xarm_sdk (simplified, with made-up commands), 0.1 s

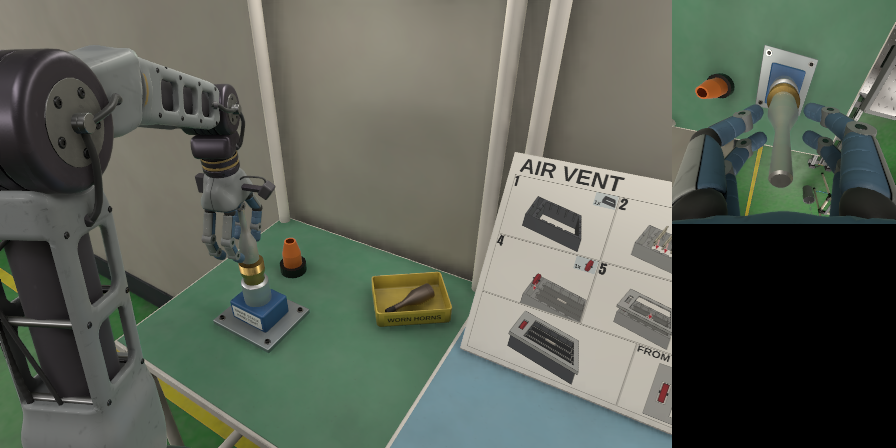R 704 199 181, 1 0 -100, -96 -27 -1, 44, tips 18 -30 146, 18 30 146, -18 30 147, -18 -29 146. Camera 241 -374 684, 66 50 -55, 57 -82 -6
arm.set_servo_cartesian([703.8, 198.6, 181.2, -179.7, -0.1, -74.5])
arm.set_gripper_position(300)
arm.move_thumb(18.0, -30.3, 146.5)
arm.move_index(18.4, 30.1, 146.3)
arm.move_middle(-18.4, 30.4, 146.7)
arm.move_ring(-18.4, -29.5, 146.3)

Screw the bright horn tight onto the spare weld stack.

arm.set_servo_cartesian([704.7, 198.3, 181.2, -179.7, -0.1, -75.5])
arm.set_gripper_position(287)
arm.move_thumb(18.0, -28.3, 146.5)
arm.move_index(18.4, 29.1, 146.2)
arm.move_middle(-18.4, 28.4, 146.7)
arm.move_ring(-18.4, -29.2, 146.3)
